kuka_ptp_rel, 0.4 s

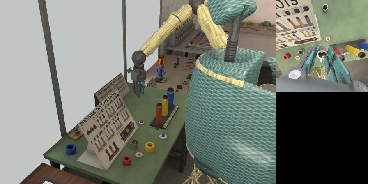R joints 130 34 40 122 -74 -55 86, 618 -142 290, 3 -2 -100, -28 -96 1, 27. Torso joints 832. Base. Camera -237 1031 1064, 52 -71 -47, -81 -59 0

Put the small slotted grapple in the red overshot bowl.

PTP_REL {A1 3.33, A2 7.08, A3 -8.38, A4 7.32, A5 -7.47, A6 2.39, A7 9.99}
GRIP(21.5)
